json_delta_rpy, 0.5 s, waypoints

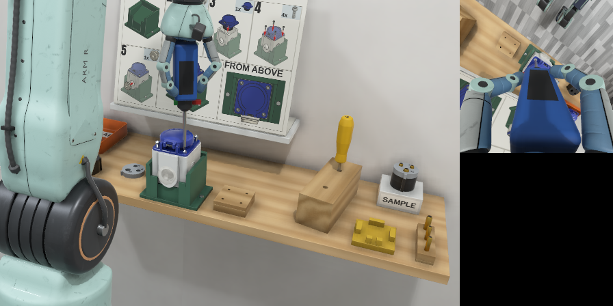R 364 -4 266, -6 -2 -100, -8 100 -2, 41, tips 0 -26 145, 33 11 147, -18 17 145. Base. Camera -474 -350 591, 85 26 -46, 32 -95 6

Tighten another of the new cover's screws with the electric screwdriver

{"arm": {"position": {"x": 23.7, "y": 23.2, "z": 22.4}, "rotation": {"roll": 0.3, "pitch": 0.3, "yaw": -6.7}, "grip": 0.19, "thumb": {"thumb_x": 0.0, "thumb_y": 24.3, "thumb_z": -11.4}, "index": {"index_x": -37.7, "index_y": -20.3, "index_z": -21.0}, "middle": {"middle_x": 28.4, "middle_y": -17.7, "middle_z": -19.2}}, "base": {"forward": -0.1, "left": 0.0, "turn_left": 0.0}}
